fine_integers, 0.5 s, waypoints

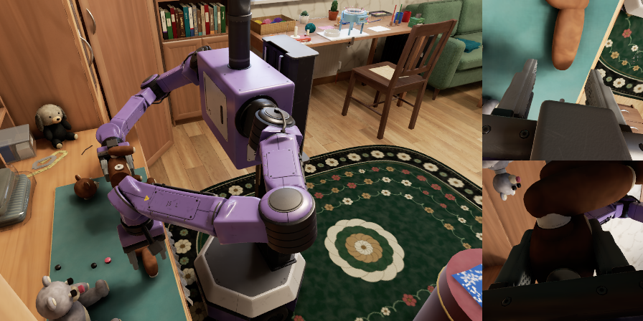R 440 39 173, -2 100 1, -100 -2 -2, 56. L 419 286 80, 0 -1 -100, -100 -5 0, 58. Base. Camera 398 822 757, -31 -73 -61, -92 40 0
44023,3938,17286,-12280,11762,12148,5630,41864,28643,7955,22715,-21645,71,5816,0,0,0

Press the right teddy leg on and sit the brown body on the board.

44015,3929,17314,-12272,11756,12154,4727,41861,28565,2544,22804,-21660,10,5816,2,0,-3
